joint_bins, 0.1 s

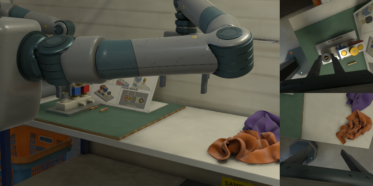R joints 116 78 -91 124 -72 107 -131, 417 -434 220, 0 0 -100, 0 -100 0, 128. L joints 105 34 -104 117 -82 79 -23, 524 131 90, 0 0 -100, 98 -22 0, 39. Torso joints 545. Base. Camera -775 -967 495, 84 49 -23, 51 -86 4

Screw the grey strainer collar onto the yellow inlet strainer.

128 128 128 128 128 128 128 255 126 129 130 128 127 130 86 57 128 128 128 128
